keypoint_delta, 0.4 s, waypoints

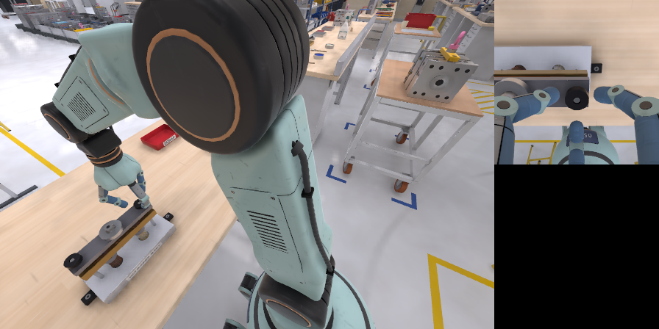R -303 429 304, -1 100 0, 87 1 49, 46, tips 0 -31 146, 27 15 147, -27 15 147. Base. Head -66 45. Camera 1467, 0 70 71, 100 0 0

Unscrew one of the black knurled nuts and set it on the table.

R500516500498501517502501483t500500500i500501500m500501500
